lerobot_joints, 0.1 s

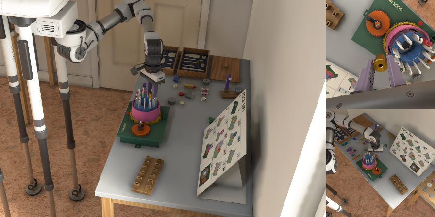R joints -56 108 83 128 72 84 -121, 605 -66 233, 1 0 -100, -76 65 -1, 24. Torso joints 667. Base. Camera 841 -1561 1272, -10 80 -59, 99 16 5
{"j1.pos": -56.4, "j2.pos": 108.3, "j3.pos": 83.4, "j4.pos": 127.9, "j5.pos": 71.9, "j6.pos": 83.6, "j7.pos": -121.2, "grip.pos": 22, "t1.pos": 666.5, "forward.pos": 0.0, "left.pos": 0.0, "turn_left.pos": 0.0}

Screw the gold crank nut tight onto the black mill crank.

{"j1.pos": -52.2, "j2.pos": 107.4, "j3.pos": 82.9, "j4.pos": 131.9, "j5.pos": 72.3, "j6.pos": 83.3, "j7.pos": -138.7, "grip.pos": 0, "t1.pos": 665.6, "forward.pos": -0.1, "left.pos": 0.0, "turn_left.pos": 0.0}
